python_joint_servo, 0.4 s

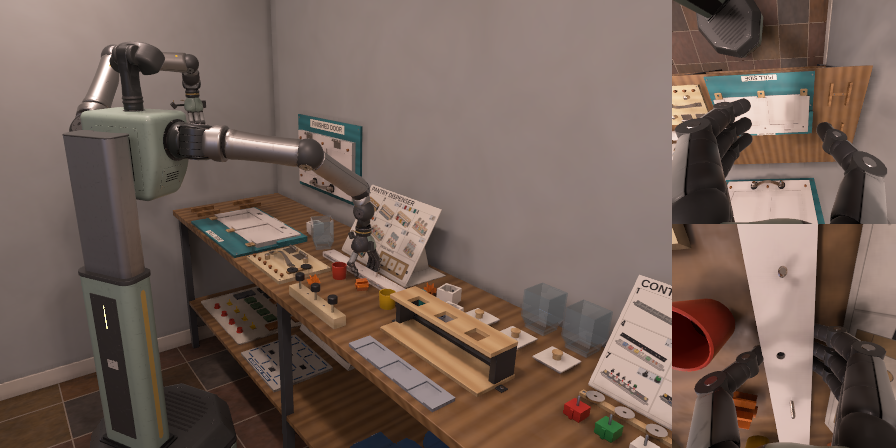R joints 81 73 -120 64 -53 14 118, 413 -667 839, 1 0 -100, 85 -53 0, 48, tips 0 -29 144, 23 37 146, 0 37 147, -23 37 146. L joints 140 18 -134 82 -75 50 12, 577 190 1279, -1 0 -100, 63 77 -1, 76, tips 0 48 145, 23 -46 147, 0 -46 146, -23 -46 147. Torso joints 827. Base. Camera -1225 -1312 1619, 86 40 -32, 42 -91 0
right.servo_j([1.413, 1.283, -2.099, 1.115, -0.917, 0.242, 2.053])
right.gripper.move(0.048)
right.move_thumb(0.000, -0.029, 0.144)
right.move_index(0.023, 0.037, 0.146)
right.move_middle(0.000, 0.037, 0.147)
right.move_ring(-0.023, 0.037, 0.146)
left.servo_j([2.446, 0.318, -2.331, 1.436, -1.318, 0.871, 0.215])
left.gripper.move(0.076)
left.move_thumb(0.000, 0.048, 0.145)
left.move_index(0.023, -0.046, 0.147)
left.move_middle(0.000, -0.046, 0.146)
left.move_ring(-0.023, -0.046, 0.147)
torso.move(0.827)
base.move(0.000, 0.000, 0.000)

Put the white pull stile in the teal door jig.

right.servo_j([1.572, 1.368, -2.073, 1.205, -1.089, 0.177, 2.008])
right.gripper.move(0.032)
right.move_thumb(0.000, 0.016, 0.119)
right.move_index(0.023, 0.010, 0.140)
right.move_middle(0.000, 0.007, 0.139)
right.move_ring(-0.023, 0.005, 0.137)
left.servo_j([2.447, 0.321, -2.330, 1.440, -1.317, 0.869, 0.216])
left.move_thumb(0.000, 0.048, 0.144)
